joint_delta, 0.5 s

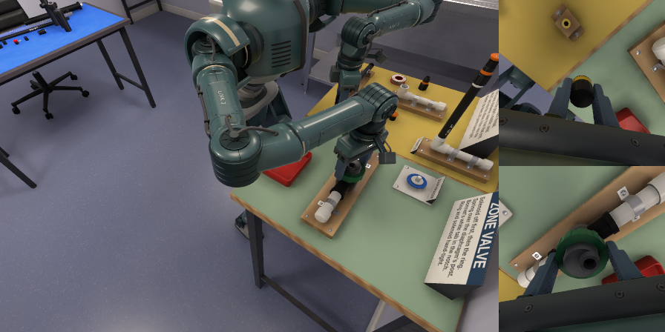R joints 89 41 -90 111 -91 89 -89, 417 -144 85, 0 0 -100, -36 -93 0, 68. L joints 89 25 -86 131 92 -94 142, 277 50 112, 0 0 -100, 59 -80 0, 29. Torso joints 380. Base. Camera 522 -623 638, -44 45 -77, 76 65 -6

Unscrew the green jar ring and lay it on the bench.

R499501507501499506151490 L500500500500500500500471
